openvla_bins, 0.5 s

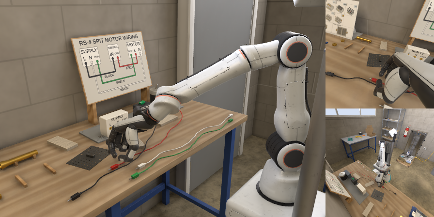R -163 186 998, -27 96 4, -73 -23 64, 2, tips 24 50 153, 25 84 156, 9 62 104, -14 57 93, -30 56 84. Base. Camera 1407, -1 -93 -36

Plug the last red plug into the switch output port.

102 159 103 128 128 128 5 128 126 130 128 129 130 128 128 128 128 128 129 128 127 129 128 128 128
